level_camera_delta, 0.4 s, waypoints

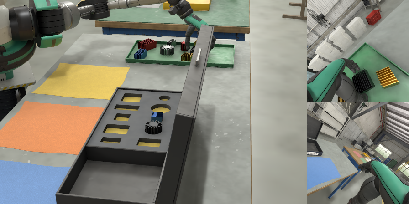R -651 404 1146, 17 90 -39, 35 -43 -83, 96, tips 15 -12 123, 21 106 124, 4 106 125, -13 107 122, -28 104 102. L 173 684 1837, -1 100 0, -95 -1 30, 70, tips 15 -4 125, 23 -89 126, 6 -89 125, -10 -41 66, -22 -39 59. Base. Camera 719, -1 45 89, 100 1 0

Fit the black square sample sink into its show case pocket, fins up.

L500507500500500500499t500500500i500500500m500500500r500500500l500500499
